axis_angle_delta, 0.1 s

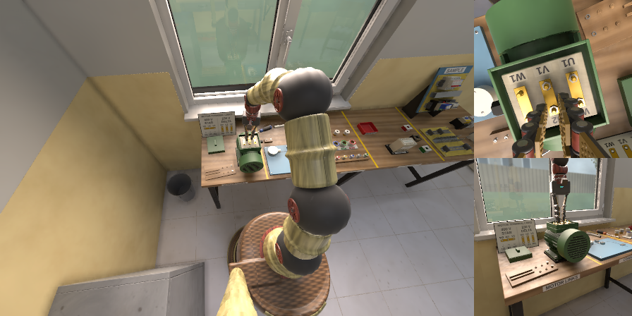R 632 43 205, -1 0 -100, 24 97 0, 14. Camera 47 185 950, 51 -6 -86, -11 -99 0

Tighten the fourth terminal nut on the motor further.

position: 0.0 0.0 -0.2; rotation: 0.84 -0.04 0.55 0.5; gripper: 0.0
